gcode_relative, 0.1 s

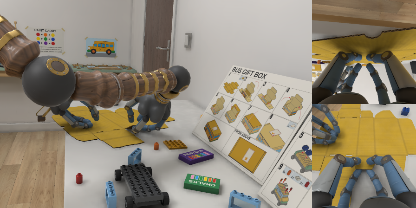R 729 -183 34, -7 71 -71, 72 -45 -53, 30, tips 0 -25 177, 24 0 177, 0 24 176, -24 0 177. L 591 -60 30, 74 -14 -66, -33 77 -54, 28, tips 0 23 178, 22 1 178, 0 -24 179, -24 0 179. Base. Camera 190 -1131 371, 53 82 -23, 84 -53 6

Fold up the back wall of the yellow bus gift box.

T1 G91 G1 X1.5 Y2.3 Z0.4 A-0.1 B1.2 C1.0 S6.1
T1 M100 (thumb) 0.0 1.2 -0.1
T1 M100 (index) -1.6 0.0 -0.2
T2 G91 G1 X0.0 Y0.0 Z0.0 A0.0 B0.0 C0.0 S54.8
